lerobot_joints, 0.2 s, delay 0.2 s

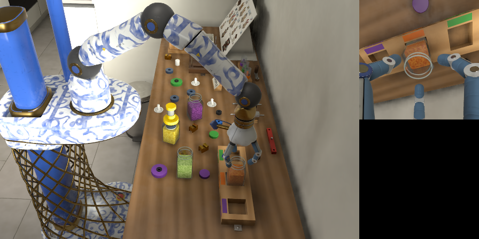R joints 19 49 -3 78 3 52 -64, 582 -199 134, 1 0 -100, 75 67 1, 66, tips 0 -41 147, 36 21 147, -34 20 147. Torso joints 580. Base. Camera 415 -1000 943, -3 77 -63, 100 4 1
{"j1.pos": 19.4, "j2.pos": 49.0, "j3.pos": -2.6, "j4.pos": 78.4, "j5.pos": 2.8, "j6.pos": 52.3, "j7.pos": -64.4, "grip.pos": 47, "thumb_x.pos": 0.0, "thumb_y.pos": -41.1, "thumb_z.pos": 146.6, "index_x.pos": 36.1, "index_y.pos": 21.3, "index_z.pos": 146.9, "middle_x.pos": -34.5, "middle_y.pos": 20.5, "middle_z.pos": 146.8, "t1.pos": 579.7, "forward.pos": 0.0, "left.pos": 0.0, "turn_left.pos": 0.0}

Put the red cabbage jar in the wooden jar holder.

{"j1.pos": 12.3, "j2.pos": 39.5, "j3.pos": -1.4, "j4.pos": 93.6, "j5.pos": 1.3, "j6.pos": 46.9, "j7.pos": -60.2, "grip.pos": 59, "thumb_x.pos": 0.0, "thumb_y.pos": -50.0, "thumb_z.pos": 146.6, "index_x.pos": 43.6, "index_y.pos": 25.3, "index_z.pos": 146.8, "middle_x.pos": -43.5, "middle_y.pos": 25.5, "middle_z.pos": 146.8, "t1.pos": 579.6, "forward.pos": 0.0, "left.pos": 0.0, "turn_left.pos": 0.0}
